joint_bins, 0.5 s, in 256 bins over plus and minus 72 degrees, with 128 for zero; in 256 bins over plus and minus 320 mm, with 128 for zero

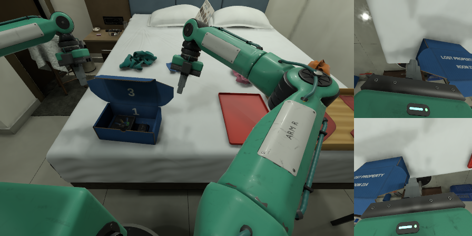R joints 94 39 -90 79 115 -99 47, 628 -221 875, -32 22 -92, -11 -97 -20, 0. L joints 93 31 -89 72 114 -102 43, 648 175 876, -34 -19 -92, 2 -98 19, 0. Torso joints 463. Base. Camera 99 -236 1262, 70 3 -72, 6 -100 2

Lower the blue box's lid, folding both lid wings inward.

127 129 129 136 130 129 135 1 127 129 129 136 130 129 135 0 128 128 128 128
